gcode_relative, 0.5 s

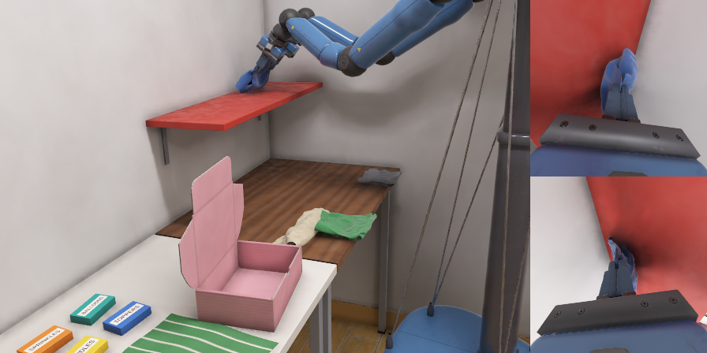R 799 -72 452, 60 21 -77, -77 -11 -63, 5. L 783 36 451, 64 -2 -77, 77 11 63, 4. Base. Camera -285 1624 642, 53 -79 -31, -84 -54 -5

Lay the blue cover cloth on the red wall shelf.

T1 G91 G1 X-6.9 Y-0.4 Z-4.4 A0.0 B0.6 C0.0 S0.0
T2 G91 G1 X-7.3 Y-0.8 Z-4.2 A0.0 B0.7 C0.0 S0.0
